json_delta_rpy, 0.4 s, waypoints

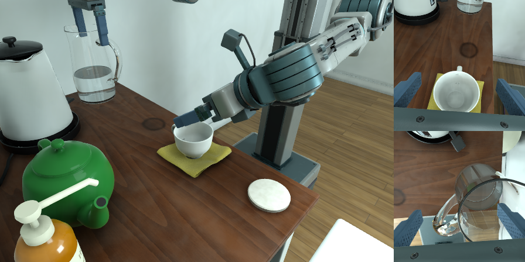R 656 -220 198, 0 0 -100, 0 -100 0, 110. L 640 172 123, 9 -80 -59, -99 -11 0, 110. Camera 982 500 392, -59 -58 -56, -71 71 1

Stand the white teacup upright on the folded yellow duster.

{"right": {"position": {"x": 0.3, "y": 0.4, "z": 0.3}, "rotation": {"roll": 0.0, "pitch": -0.1, "yaw": 0.0}}, "left": {"position": {"x": -4.3, "y": 43.9, "z": 54.0}, "rotation": {"roll": 0.1, "pitch": 0.3, "yaw": -0.1}}}
